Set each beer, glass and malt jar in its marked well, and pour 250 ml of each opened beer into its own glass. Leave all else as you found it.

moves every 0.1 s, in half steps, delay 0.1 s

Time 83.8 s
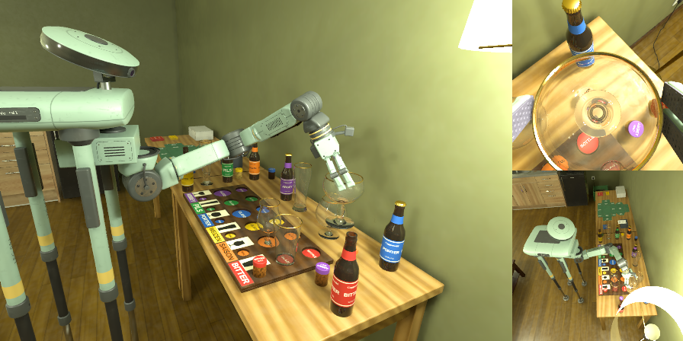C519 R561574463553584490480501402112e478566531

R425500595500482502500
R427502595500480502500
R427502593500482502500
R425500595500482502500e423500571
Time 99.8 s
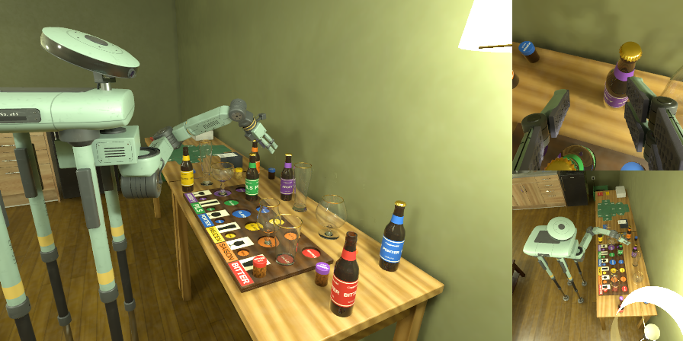C519 R520581580553571546565500424055e407574572

R575502517
R573500515
R561502514
R547500511
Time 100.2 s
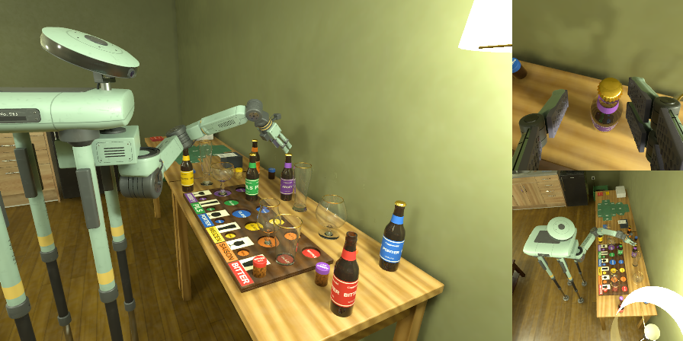C519 R533582583553571546565501424058e420572571

R526500506500500498500
R510500503
hold
hold
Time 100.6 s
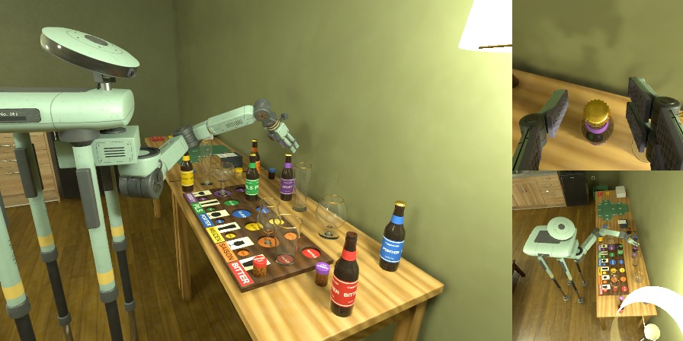C519 R538582584553571546565501424058e423572570

R502520504
R504540506500500498496
R507554509
R507554509500500500495
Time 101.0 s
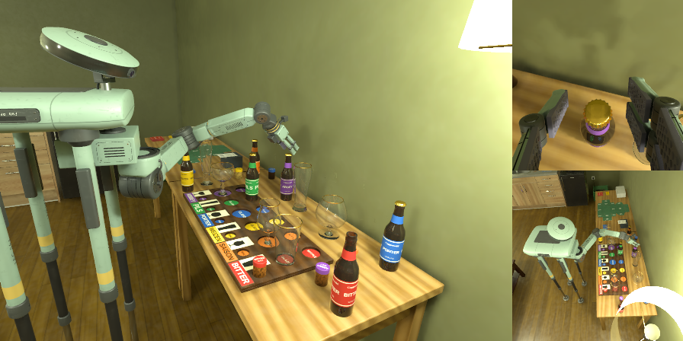C519 R539587585554571546565500424056e422576571

R508546507
R506538506
R504520502
R500508500
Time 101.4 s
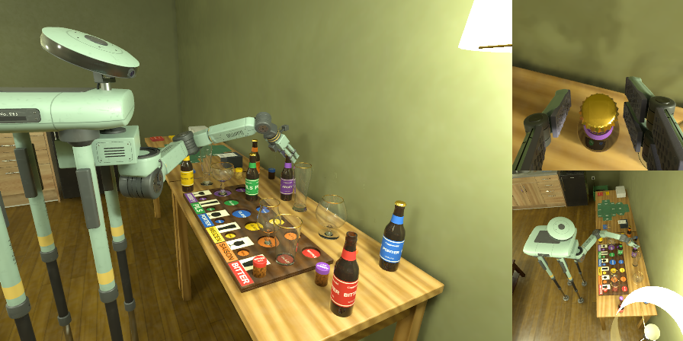C519 R540596586554571546565500424053e422579572

hold
R500500500500500500466
hold
R500500500
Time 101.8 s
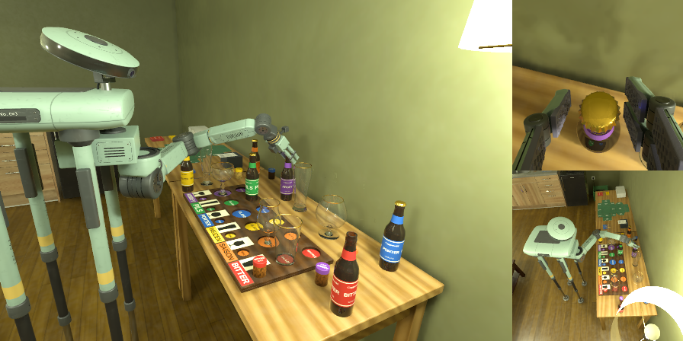C519 R540596586554571546565500424047e422579572

hold
hold
hold
hold
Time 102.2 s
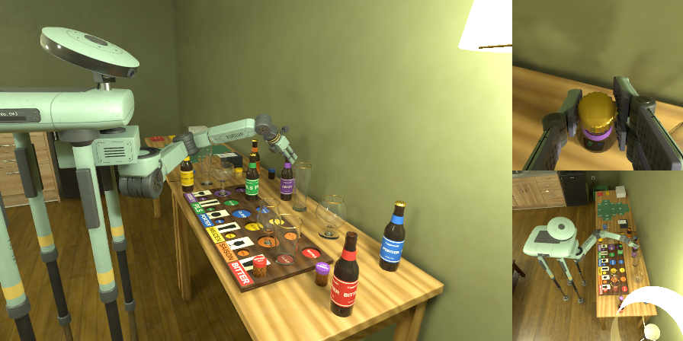C519 R540596586554571546565500424029e422580572

hold
hold
hold
R500494502
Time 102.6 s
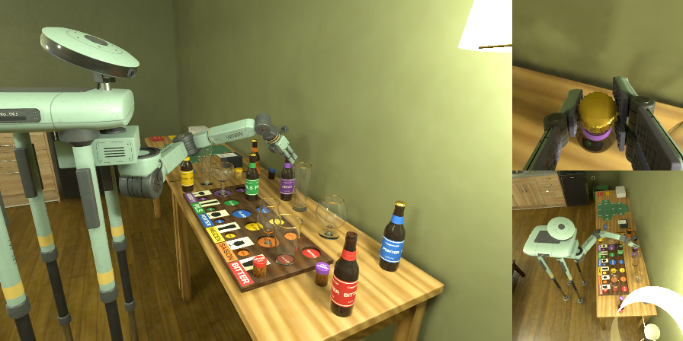C519 R540596586555571545565498424029e422580572

R500488502502500502500
R500476500502500500500
R500464496
R500462498
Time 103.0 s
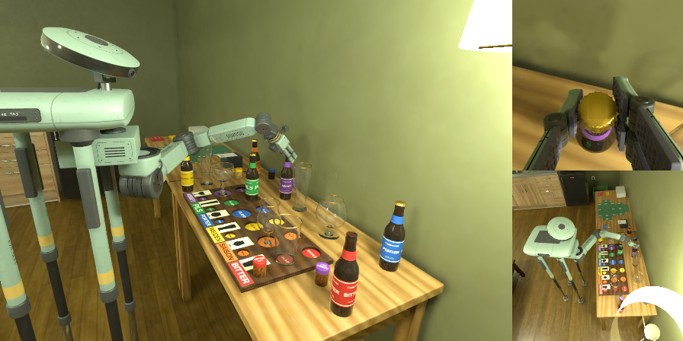C519 R540594587554571546565500424029e422578571

R500466498
R498480498
hold
R498496500
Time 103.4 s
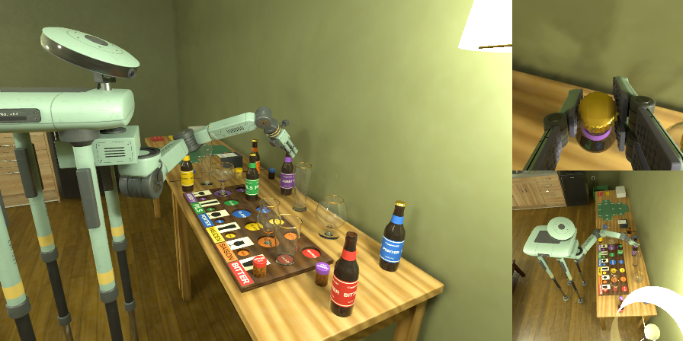C519 R540589586554570546565499424029e423576571

hold
R496496500
R477494506
R455492513
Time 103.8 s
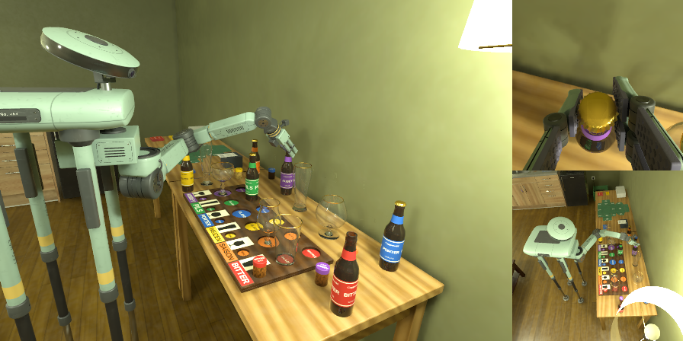C519 R539589587554570546565499424029e421576571

R430492521
R416490524498500498500
R404490529
R400488531
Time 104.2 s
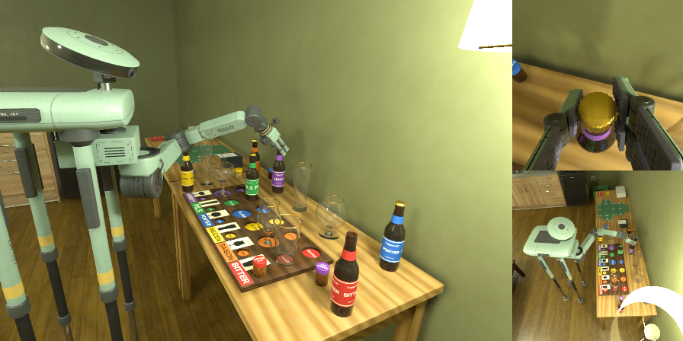C519 R525587591555570545565498424029e406578573

R400490531
R400490529
R404490527
R406490530
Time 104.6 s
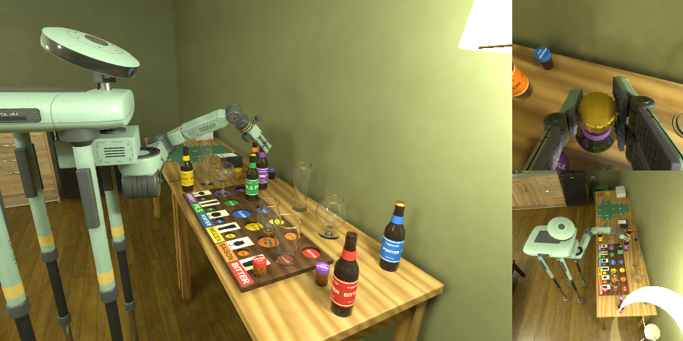C519 R505586597555570545565498424029e387582572

R412492528
R418498526
R443516516
R467530508
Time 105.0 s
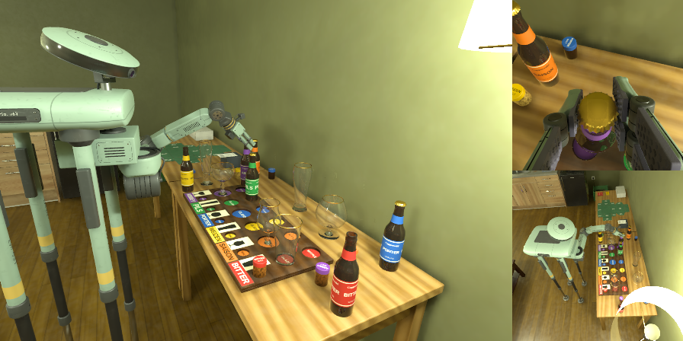C519 R487585603555570546565498424029e373587568

R490524501
hold
hold
hold
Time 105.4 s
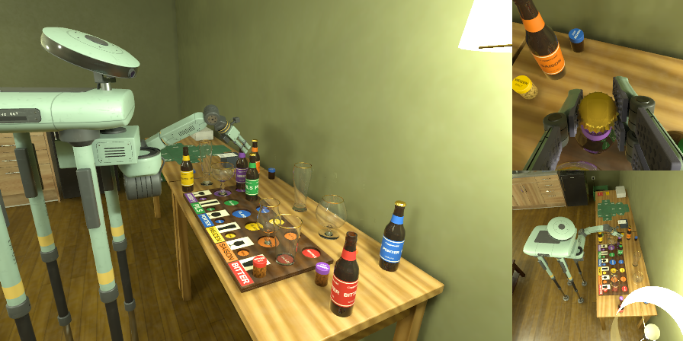C519 R485590603555570545565498424029e372589568

R500498500
R500502500
R498506498
R498508498
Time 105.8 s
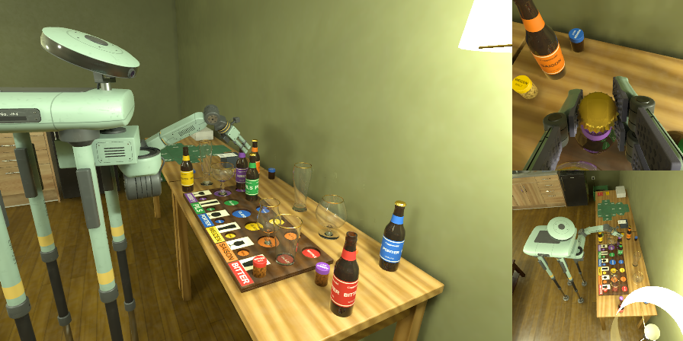C519 R485590604555570546565498424029e372590568

R498508498
R500508498
R500508500
R498508500
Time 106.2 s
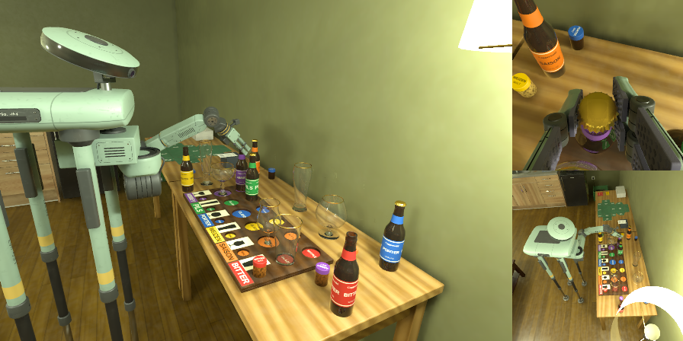C519 R485593603555570545565498424029e371591568

R498508500
R498504498
hold
hold
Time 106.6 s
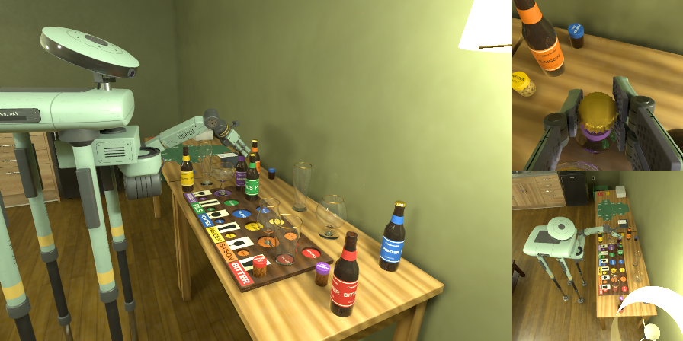C519 R485594603555570546565498424029e371592567

hold
R500498500500500500500
hold
hold
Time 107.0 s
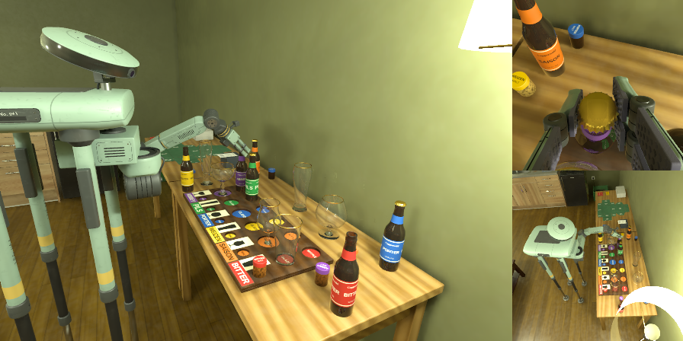C519 R485594603555570546565498424029e371592568

hold
R500500500500500500523
hold
hold
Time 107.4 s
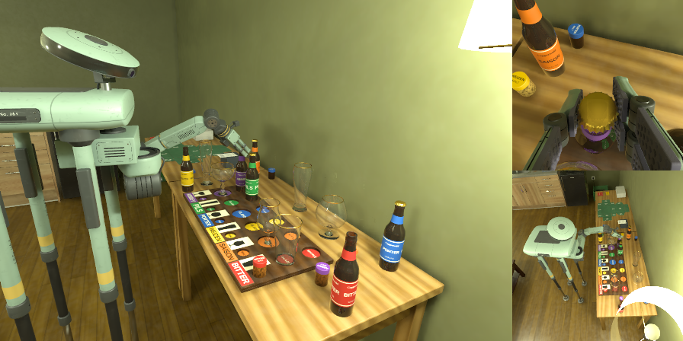C519 R485594604555570546565498424031e371592568

hold
hold
hold
hold
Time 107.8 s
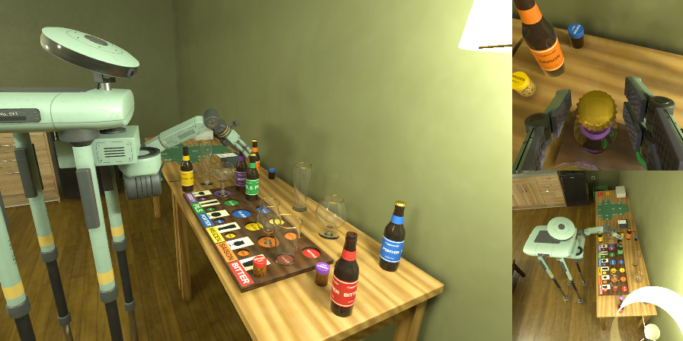C519 R485594604555570546565498424052e371592568

hold
R498478498
R498456498500498502500
R496434506500494502503
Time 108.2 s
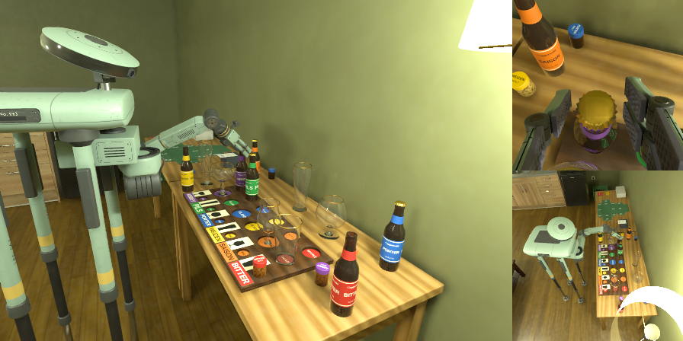C519 R485591603555570546565498424052e371589568

R497432520500486502505
R507440549500474502500
R521456572500466502500
R530474586500462502500
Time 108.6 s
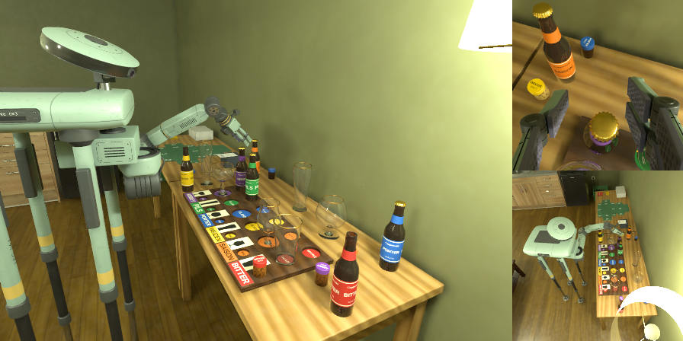C519 R485579610547571552574499433057e379577569

R530484590502460500500
R530492590502460500500
R530500592502460500500
R528510588502460500500
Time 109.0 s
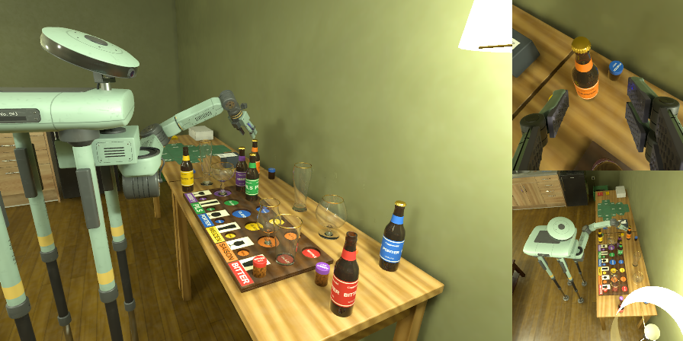C519 R492576628531572562590500456057e395569571

R528518584502462500500
R527524578502464500500
R523526570502468500500
R518522555504474500500
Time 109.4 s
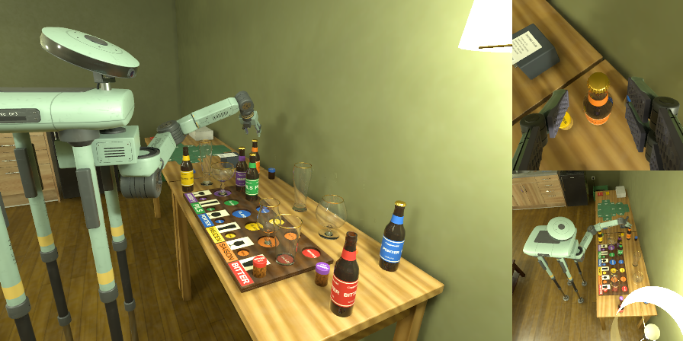C519 R498580646511572568599500484057e413567571

R513518543504480500500
R506512524
hold
hold
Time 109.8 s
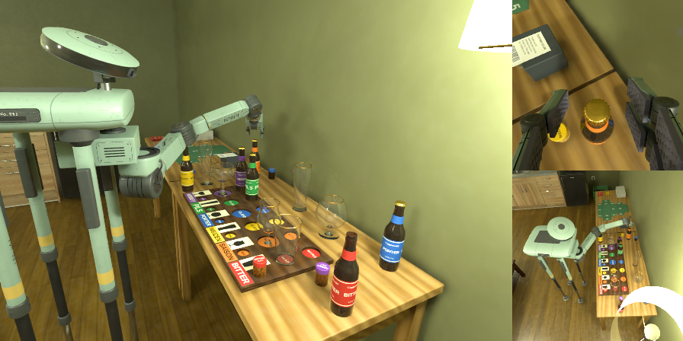C519 R500582652505571570600500492057e420568570

R500500500500500500500
hold
hold
R500518504
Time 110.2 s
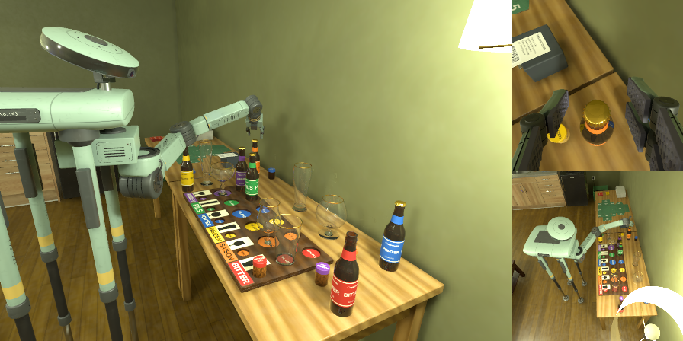C519 R500582652505571570600500492057e420568570

R497538508500500500497
R497554512
R499552512502500500495
R501546510
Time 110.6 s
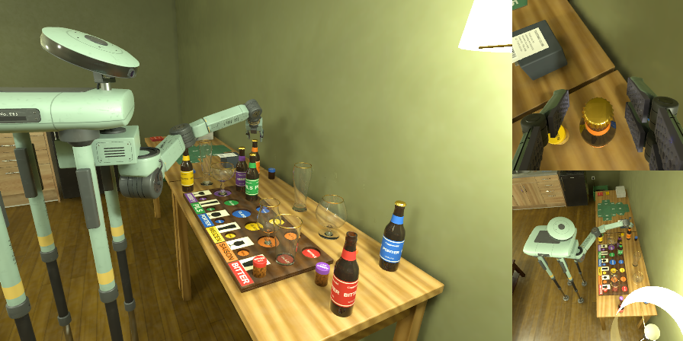C519 R499591654505571571600500493052e419572571

R501536508
R500520504
hold
hold
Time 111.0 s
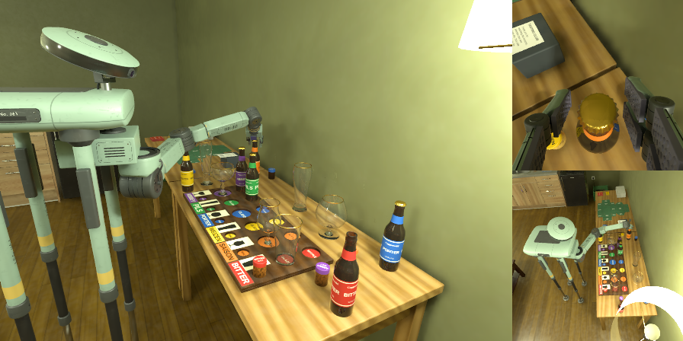C519 R499596655505570571600500492052e418575572

R500500500498500500466
hold
hold
hold
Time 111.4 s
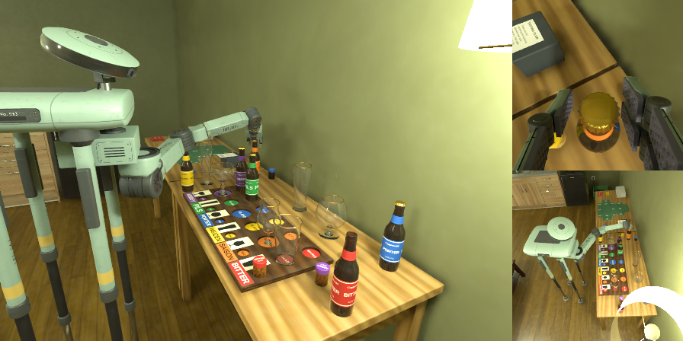C519 R499596655505571570600500493041e418575572

hold
hold
hold
hold
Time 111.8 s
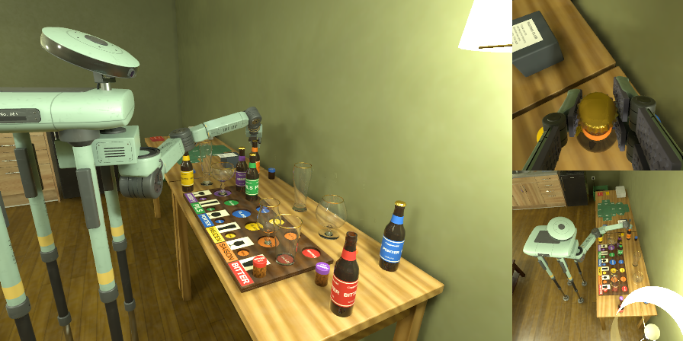C519 R500596655506571570600499492029e418575572

hold
hold
R498494500500500502500
R500488500
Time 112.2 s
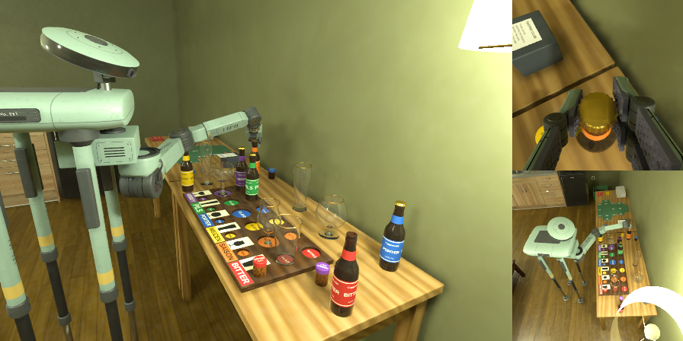C519 R500596655506571570600498493029e418575572

R500476500
R502464498
R500462498
R500466498
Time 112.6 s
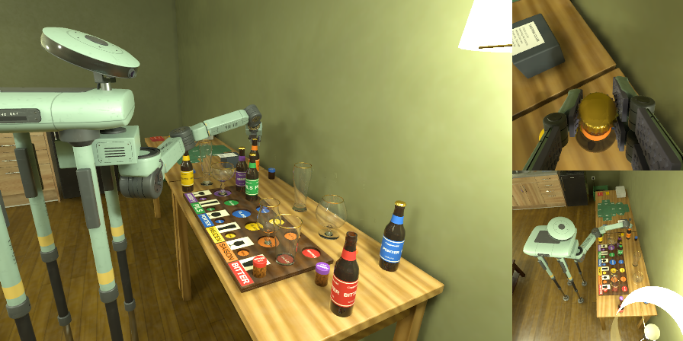C519 R499592655505571570600500493029e419572571

R502480498
hold
R500496498
hold
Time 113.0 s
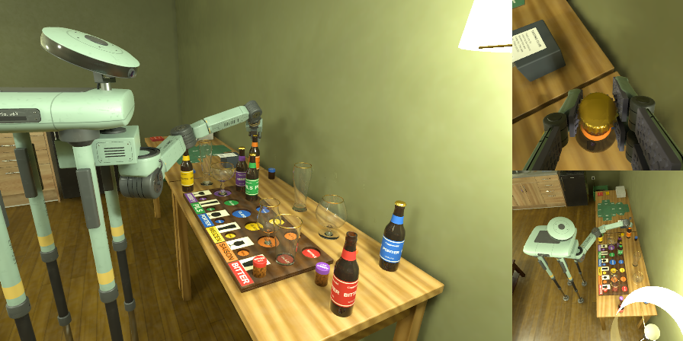C519 R500589655506571570600499493029e420571571

hold
hold
hold
R498494498
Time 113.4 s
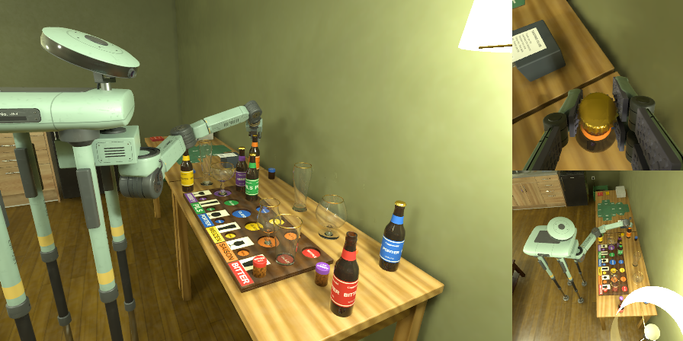C519 R500589655506571570600499493029e420571571

hold
hold
hold
R505490480500504500500
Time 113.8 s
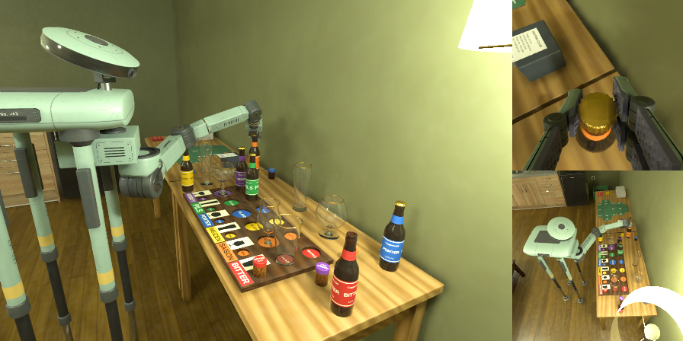C519 R499588655506571570600499493029e420571571

R511482457500510498500
R517472431500514498500
R518468417500518498500
R523464405500522498500
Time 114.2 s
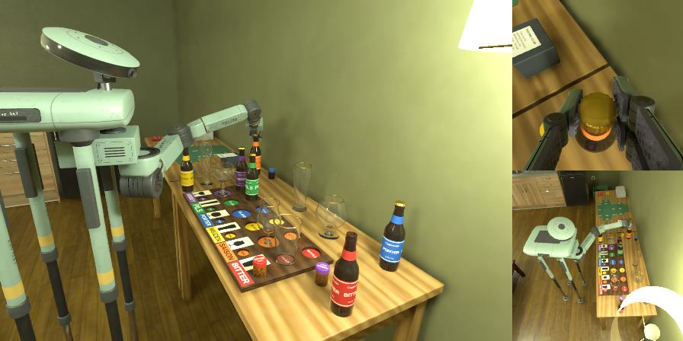C519 R502585645512571570599498485029e414569571

R523464399500522500500
R525462394500524500500
R528464392500524500500e486494499
R525468394500524500500e492496499
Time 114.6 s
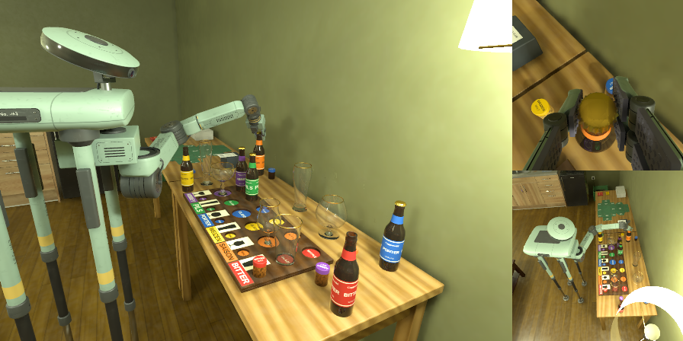C519 R507578624523571567595498469029e409567571

R525472396500524500500e496490498
R528476392500524500500
R528480388500524500500
R528486388500524500500
